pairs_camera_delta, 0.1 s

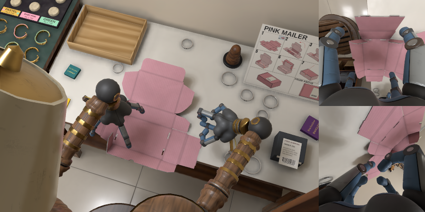R 182 74 1487, -61 -2 79, -63 -60 -50, 12, tips 0 2 177, 32 0 133, 0 33 135, -32 0 136. L -169 64 1449, 1 41 91, -45 -82 37, 195, tips 0 110 179, 109 0 179, 0 -109 179, -109 0 179. Base. Camera 2301, -1 -41 -91

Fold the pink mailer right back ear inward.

R: position x=+0 y=+0 z=+0 grip=+4 thumb thumb_x=+0 thumb_y=-1 thumb_z=+1 index index_x=+2 index_y=+0 index_z=-1 middle middle_x=+0 middle_y=+2 middle_z=-3 ring ring_x=-2 ring_y=+0 ring_z=-4 | L: position x=+1 y=+0 z=+1 grip=-1 thumb thumb_x=+0 thumb_y=-3 thumb_z=+0 index index_x=-2 index_y=+0 index_z=+0 middle middle_x=+0 middle_y=+2 middle_z=+0 ring ring_x=+2 ring_y=+0 ring_z=+0 | base forward=+0 left=+0 turn_left=+0.0
